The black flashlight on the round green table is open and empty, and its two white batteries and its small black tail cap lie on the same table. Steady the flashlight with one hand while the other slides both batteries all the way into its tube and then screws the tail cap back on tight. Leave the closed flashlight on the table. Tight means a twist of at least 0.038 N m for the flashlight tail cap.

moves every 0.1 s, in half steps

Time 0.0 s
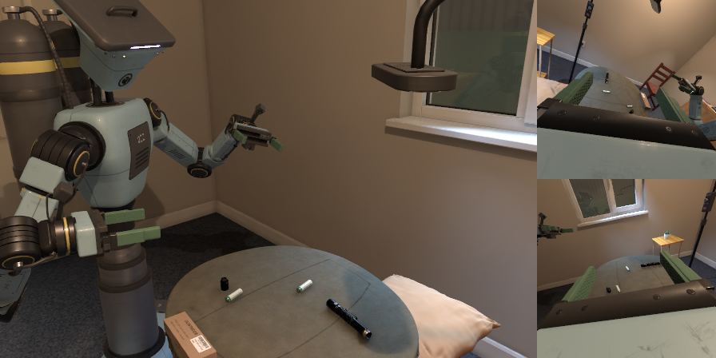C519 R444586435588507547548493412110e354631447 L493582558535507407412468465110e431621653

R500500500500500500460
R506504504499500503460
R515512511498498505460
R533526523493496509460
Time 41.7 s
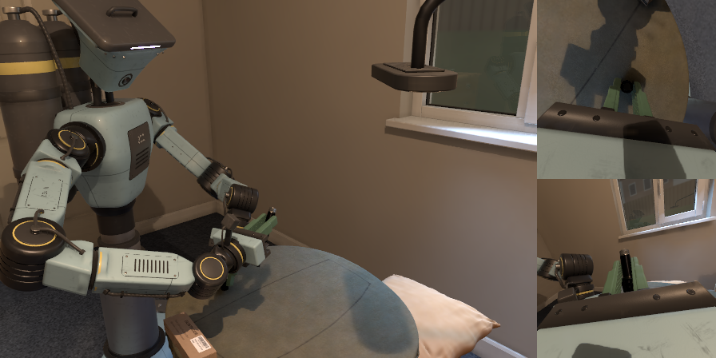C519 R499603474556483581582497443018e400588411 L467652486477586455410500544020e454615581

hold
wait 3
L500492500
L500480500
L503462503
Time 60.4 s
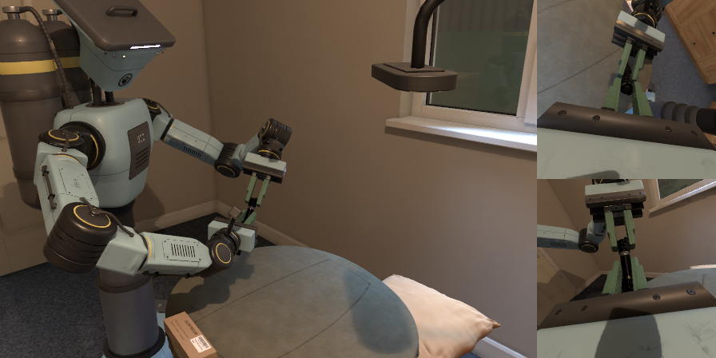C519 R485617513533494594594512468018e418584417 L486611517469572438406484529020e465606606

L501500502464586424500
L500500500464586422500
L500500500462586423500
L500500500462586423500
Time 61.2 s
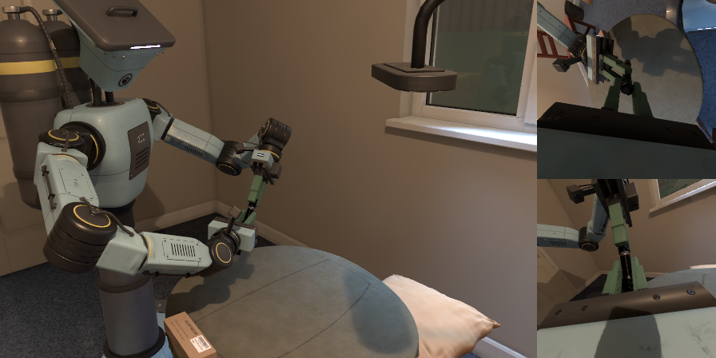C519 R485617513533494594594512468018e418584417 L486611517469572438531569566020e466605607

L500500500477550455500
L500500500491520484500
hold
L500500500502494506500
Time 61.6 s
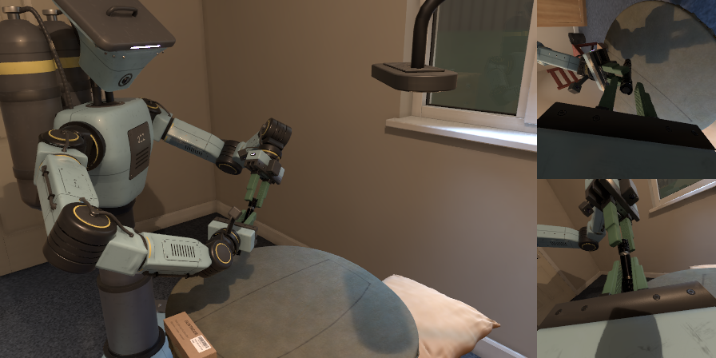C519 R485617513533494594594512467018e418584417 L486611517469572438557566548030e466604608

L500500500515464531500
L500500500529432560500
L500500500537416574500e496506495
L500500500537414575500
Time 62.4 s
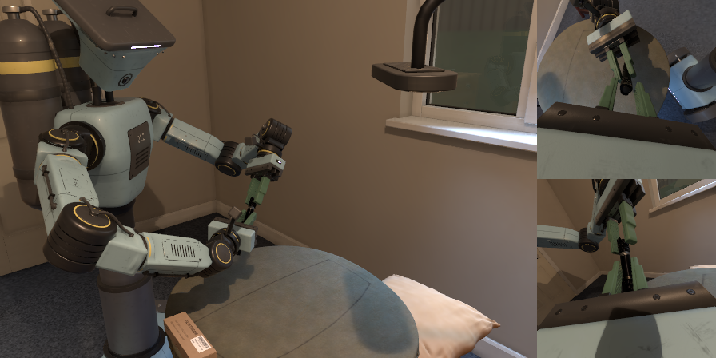C519 R485617513533494594594512468018e418584417 L486611517469572438430527567030e465605607

L500500500537414575500
L500500500538412577500
L500500500537414575500
L500500500537414575500e495508493
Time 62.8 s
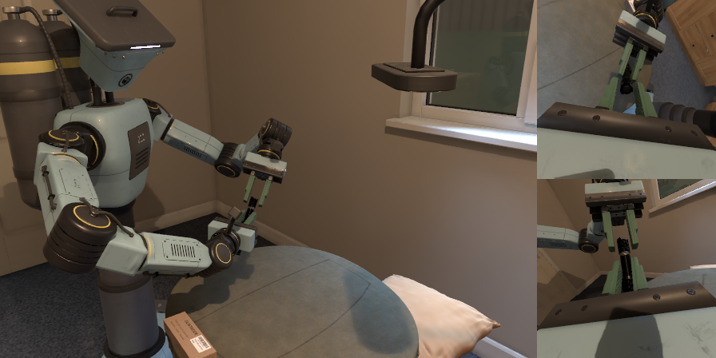C519 R485617513533494594594512468018e418584417 L486611517469572438406467509030e465606606

L500500500537414575500
L500500500537414575500
L500500500537414575500
L500500500537412575500
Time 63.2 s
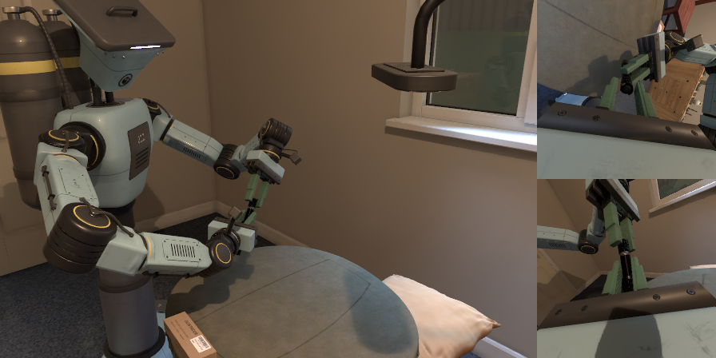C519 R485617513533494594594512468018e418584417 L486611517469572438451432445030e465607605

L500500500537412575500e494508492
L500500500537414575500
L498500501537414575500
L500502500538412577500
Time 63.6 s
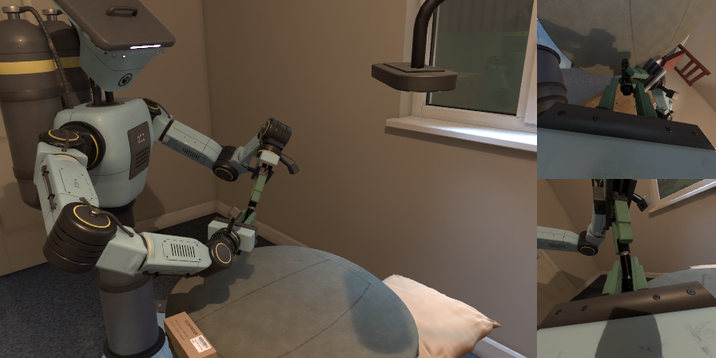C519 R485617513533494594594512468018e418584417 L486611517469572438533447422030e464608603

L500500500536412576500
L500500500536414576500e493510488
L498500501537414575500
L500500500535420570496
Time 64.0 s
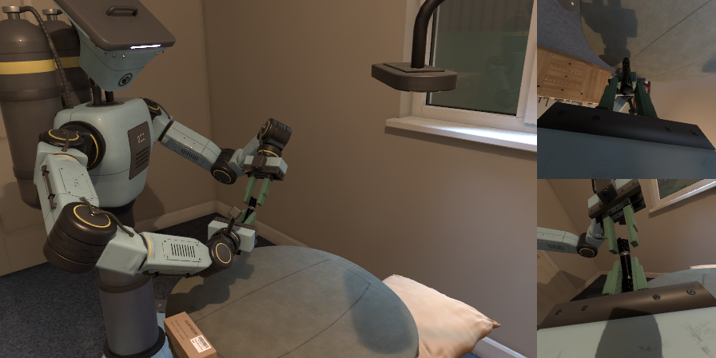C519 R485617513533494594594512468018e418584417 L486611517469572438590502457030e462610602

L500500500523450545500
L500500500508482519500
L500500500502498504496
L500500500500500500500
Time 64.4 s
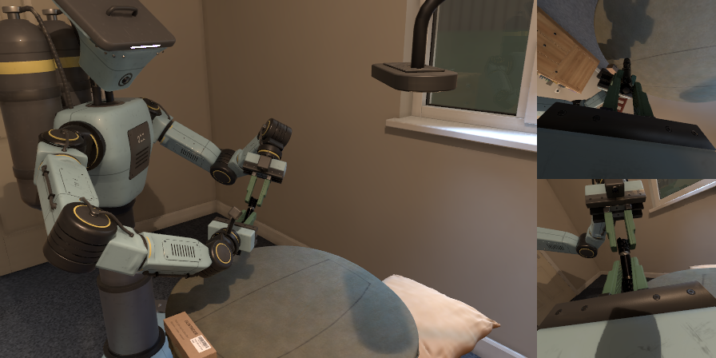C519 R485617513533494594594512468018e418584417 L486611517469572438595524480022e462610601

L499500498499500498496
hold
L500500500500500500496
hold
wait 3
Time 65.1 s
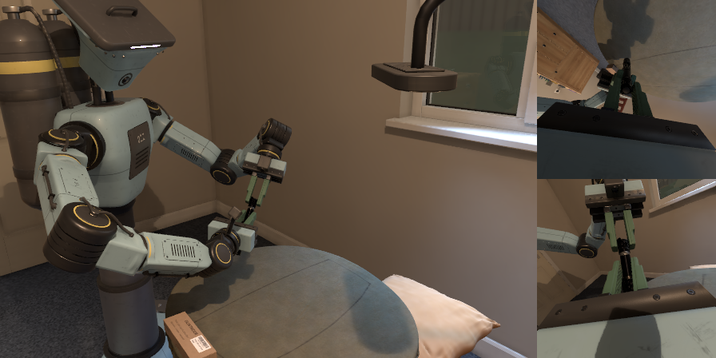C519 R485617513533494594594512468018e418584417 L486611517469572438595524480020e462610601

L500500500485536469500
L500500500470572437500
L500500500463586425500
L500500500463586425500e502498506
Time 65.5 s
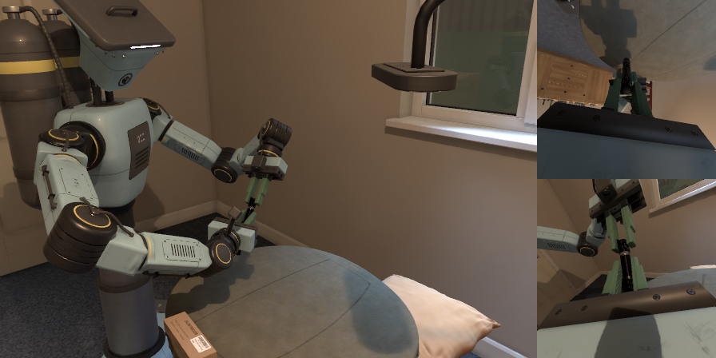C519 R485617513533494594594512468018e418584417 L486611517468572438580485442020e463609602

L500500500462586423500
L500500500462586423500
R500498500 L500500500462586423500
L500500500462586423500
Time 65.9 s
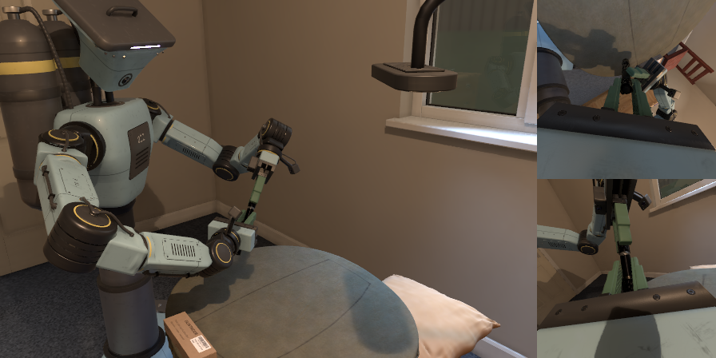C519 R485617513533494594594512468018e418584417 L486611517469572438509438422020e464608604

L499500498463586425500
L500500500461586425500e499500503
L500500500461586425500
L500500500463586425500
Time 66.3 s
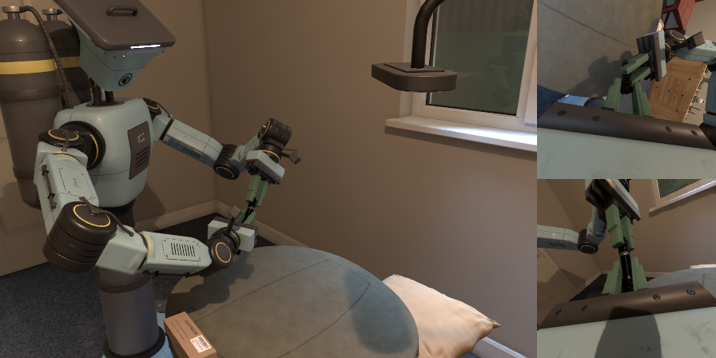C519 R485617513533495594594512468018e418584417 L486611517469572438433437461020e464607605

L500500500463586425500
L500502500463586425500
L500502500463586425500
L500500500463586425500e501500502
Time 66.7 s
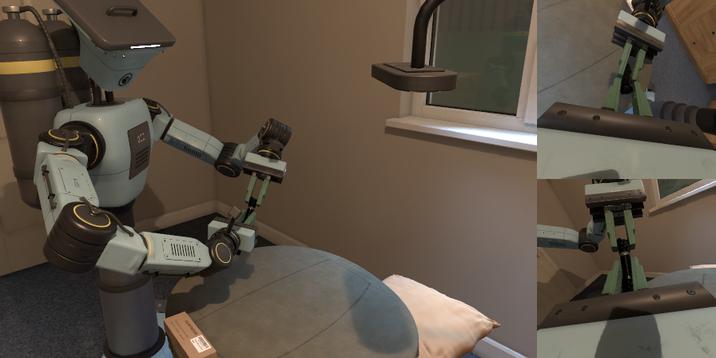C519 R485617513533494594594512468018e418584417 L486611517468572438406483529020e465606606

L500500500462586423500
L500500500462584423500
L500500500462586423500
L502500499464586422500
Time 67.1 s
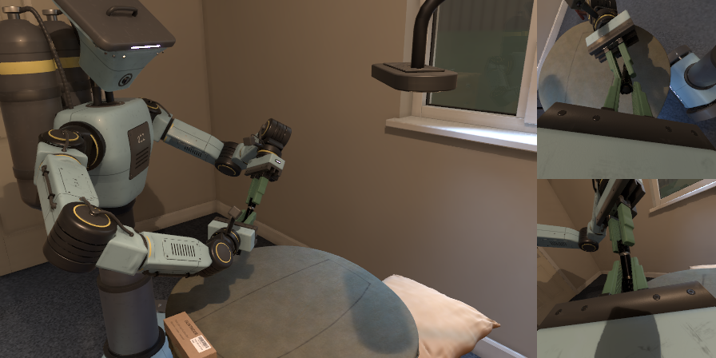C519 R485617513533494594594512468018e418584417 L485611517468572438449543575020e466605607

L502500499463586425500
L500500500462586423500e500502500
L500500500462586423500
L500500500464580428510
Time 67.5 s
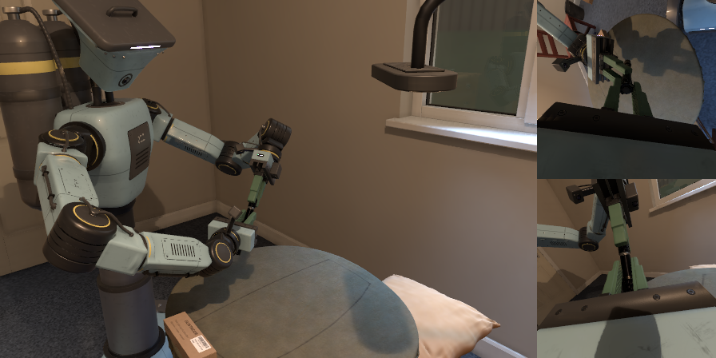C519 R485617513533494594594512468018e418584417 L486611517469572438530569566020e466605607

L502500499477552455500
hold
hold
L498500501502494504500
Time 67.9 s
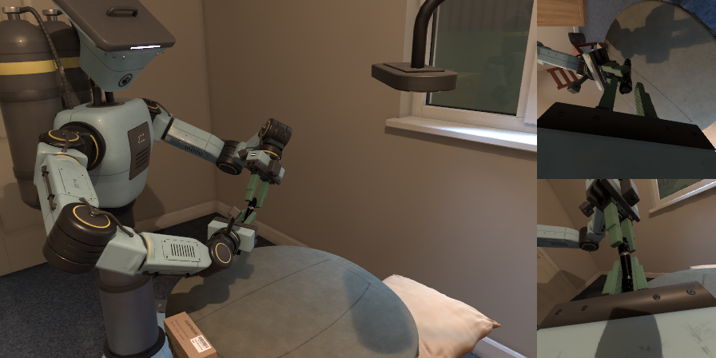C519 R485617513533494594594512468018e418584417 L486611517469572438557566549030e466604608

L498500501515464531500
L500500500529432560500
L500500500537418574500e497506493
L500500500537414575500
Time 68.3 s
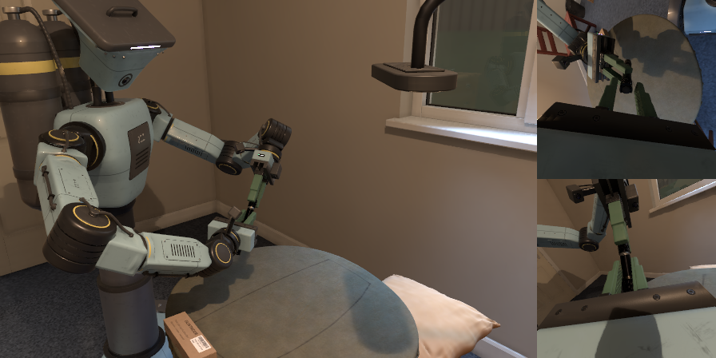C519 R485617513533494594594512468018e418584417 L486611517469572438507567574030e466605607

L499500498536414576500
L500500500536414576500
L500500500537414575500
L500500500538412577500
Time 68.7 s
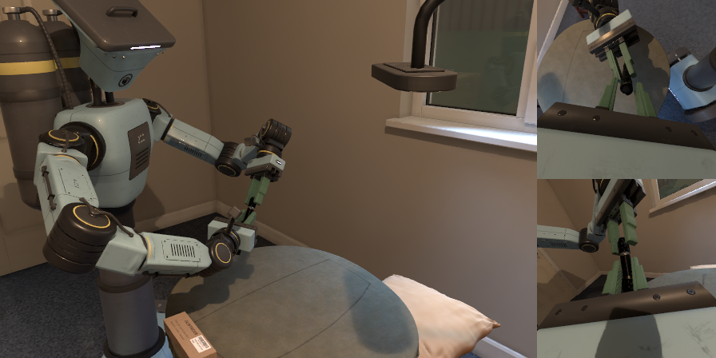C519 R485617513533494594594512468018e418584417 L486611517469572438431527567030e466605607

L500500500537412575500e495506493
L500500500537414575500
L500500500537414575500
L500500500537414575500
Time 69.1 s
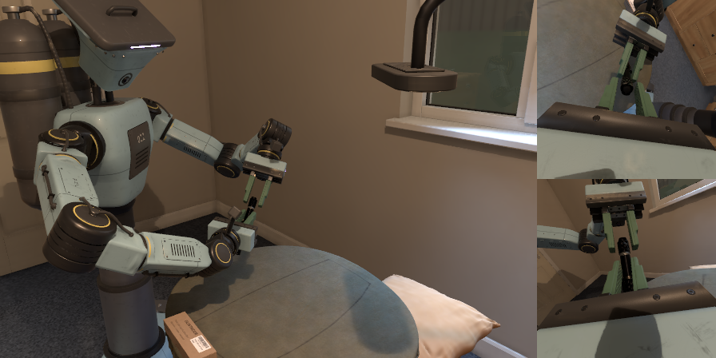C519 R485617513533494594594512468018e418584417 L486611517469572438406467509030e465606606

L500500500537414575500
L500500500537412575500e495508493
L500500500537412575500
L500500500536414576500
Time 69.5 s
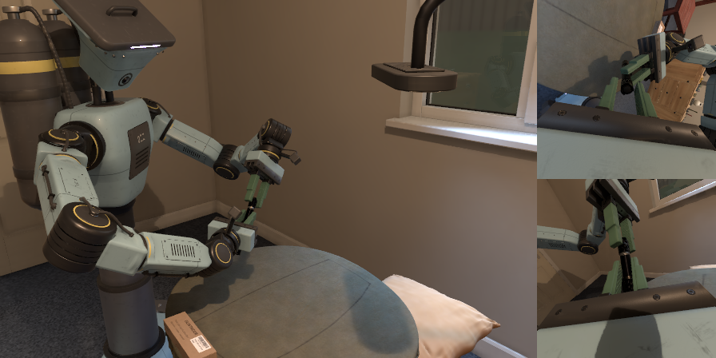C519 R485617513533494594594512468018e418584417 L486611517469572438452432445030e464607605

L500500500536414576500
L500500500537414575500
L500500500538414577500e495508489
L500500500537414575500
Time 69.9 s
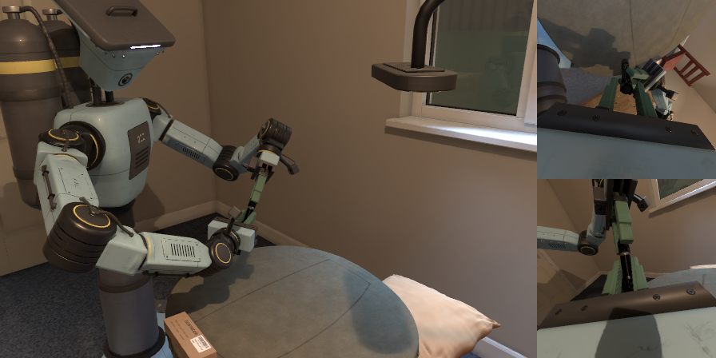C519 R485617513533494594594512468018e418584417 L486611517469572438534447422030e464609603

L500502500537414575500
L500500500537414575500
L500500500538414577500
L500500500535420570496e493508488
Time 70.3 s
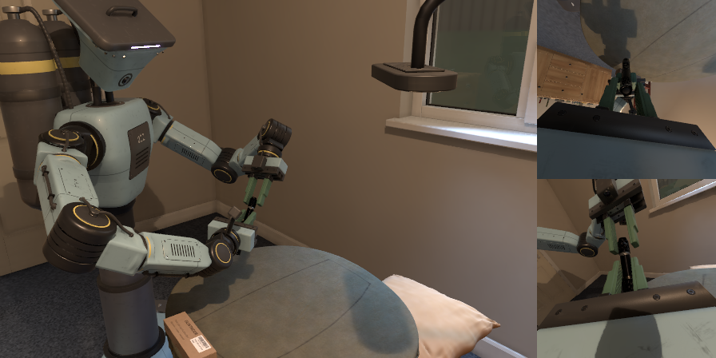C519 R485617513533494594594512468018e418584417 L486611517469572438590502457030e463610602

L500500500523448545500
hold
L500500500502496504496
L500500500500500500500
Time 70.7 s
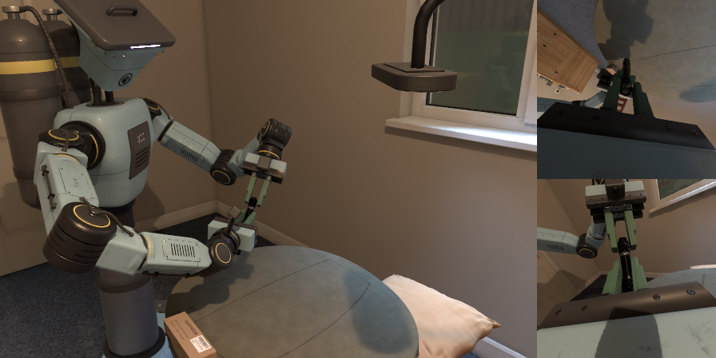C519 R485617513533494594594512468018e418584417 L486611517469572438595524480022e462611601

L498500501500500500496
hold
L500500500500500500496
hold
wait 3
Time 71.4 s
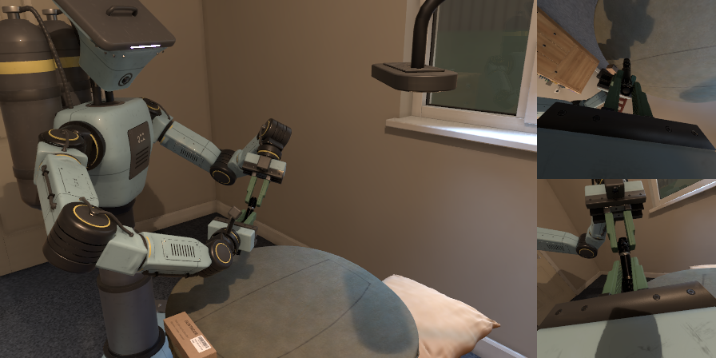C519 R485617513533494594594512467018e418584417 L486611517469572438595524480020e462611601

L500500500485536467500
L500500500468572437500
L500500500463586425500
L500500500463586425500
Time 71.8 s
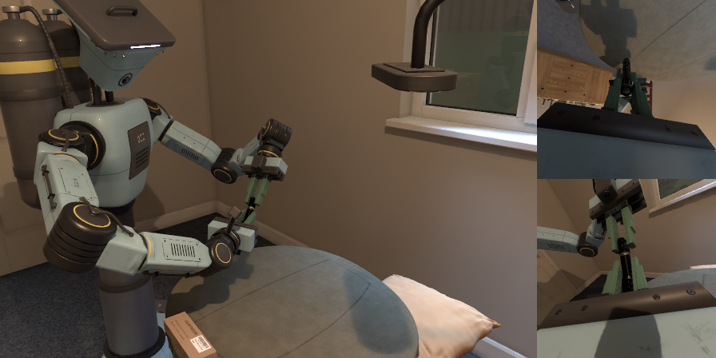C519 R485617513533494594594512468018e418584417 L486611517468572438580485442020e463609602

L500500500462586423500
L500500500462586423500e502498506
L500500500463584425500
L500500500462586423500
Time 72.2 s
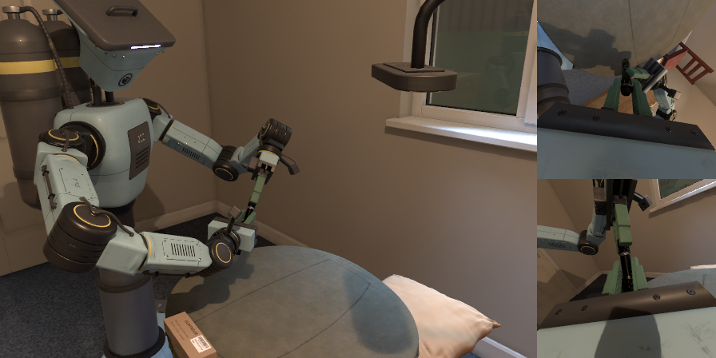C519 R485617513533494594594512468018e418584417 L486611517468572438510438422020e464608604

L500500500462586423500
L500500500463586425500
L500500500463586425500e501498502
L500500500463586425500
